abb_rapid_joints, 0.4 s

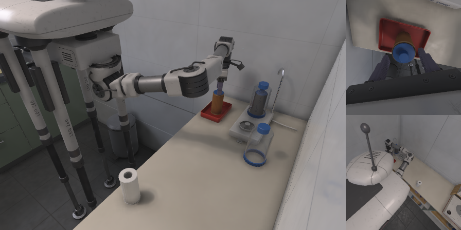R joints -5 102 -86 95 -77 92 -103, 551 425 145, 0 0 -100, 41 -91 0, 66. Torso joints 606. Base. Camera 872 -501 658, -44 69 -58, 84 54 0
MoveAbsJ [-4.9,102.4,-86.4,95.5,-77.1,92.1,-103.1], vmax, fine, tool0;
g_MoveTo 66.2;
Set_torso [606.0];
Set_base [0.0,0.0,0.0];

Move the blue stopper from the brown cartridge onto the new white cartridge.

g_MoveTo 3.6;
Set_base [-0.2,-0.2,0.0];
